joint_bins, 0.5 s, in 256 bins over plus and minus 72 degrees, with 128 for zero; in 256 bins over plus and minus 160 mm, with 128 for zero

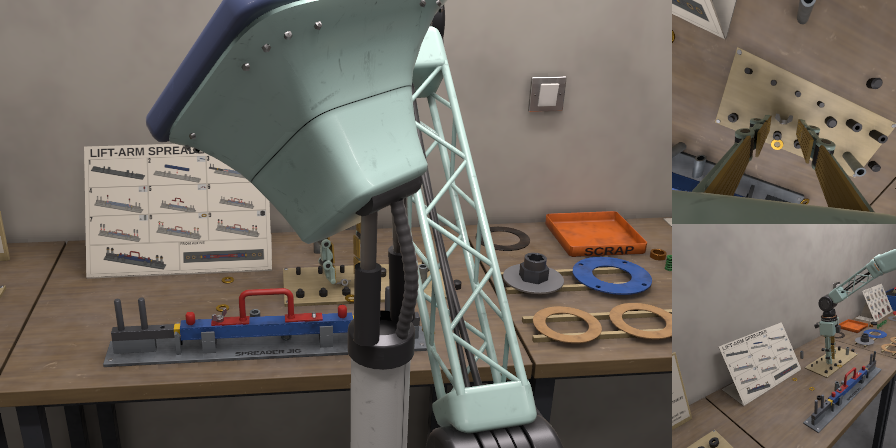R joints 20 41 89 -1 55 -8, 802 -281 43, -9 1 -100, -19 -98 1, 52. Torso joints 17. Base. Camera -490 549 869, 77 -48 -42, -53 -85 0

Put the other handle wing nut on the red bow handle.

128 129 129 128 125 128 76 128 128 128 128
